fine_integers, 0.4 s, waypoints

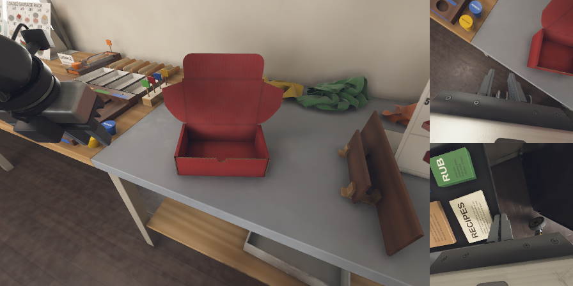R 75 -648 18, -10 -19 -98, -89 45 0, 2. L 380 227 162, 42 -1 -91, -1 -100 0, 30. Base. Head 2 41. Camera 124 3 379, 75 3 -66, 4 -100 0
7502,-64769,1799,15512,-25127,1674,233,38035,22738,16206,30608,-121,6787,2987,0,0,0,364,7149

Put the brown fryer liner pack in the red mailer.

7680,-64162,1799,15618,-25124,1565,1233,38029,22701,16305,30640,-122,6874,2987,3,22,8,356,7147
